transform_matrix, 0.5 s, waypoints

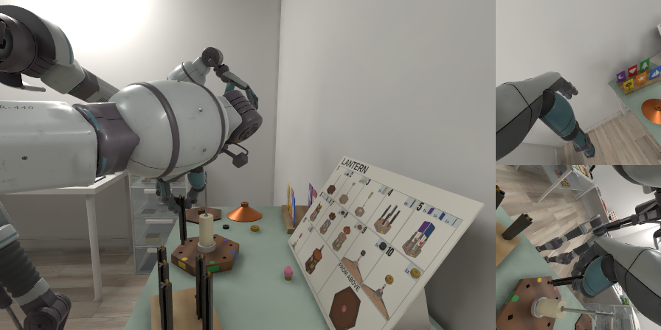R 546 -103 162, -7 45 -89, -99 -12 1, 4, tips 22 45 153, 34 69 154, 9 69 154. L 701 502 399, 0 0 -100, -100 0 0, 119, tips 21 14 152, 30 -130 154, 6 -130 154. Base. Camera 657 -726 371, 7 98 -18, 100 -7 2
right matrix: 0.102 -0.993 -0.067 0.546 -0.884 -0.121 0.451 -0.103 -0.455 0.013 -0.890 0.162; gripper: 0.004; thumb: 0.022 0.045 0.153; index: 0.034 0.069 0.154; middle: 0.009 0.069 0.154
left matrix: -0.001 -1.000 0.001 0.701 -1.000 0.001 0.002 0.502 -0.002 -0.001 -1.000 0.399; gripper: 0.119; thumb: 0.021 0.014 0.152; index: 0.030 -0.130 0.154; middle: 0.006 -0.130 0.154
base: 0.000 0.000 0.000

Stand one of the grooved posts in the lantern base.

right matrix: 0.292 -0.942 -0.165 0.542 -0.845 -0.335 0.416 -0.092 -0.447 0.018 -0.894 0.149; gripper: 0.000; thumb: 0.023 0.061 0.147; index: 0.032 0.062 0.152; middle: 0.008 0.061 0.151
left matrix: 0.000 -1.000 0.000 0.701 -1.000 0.000 0.000 0.502 0.000 0.000 -1.000 0.398
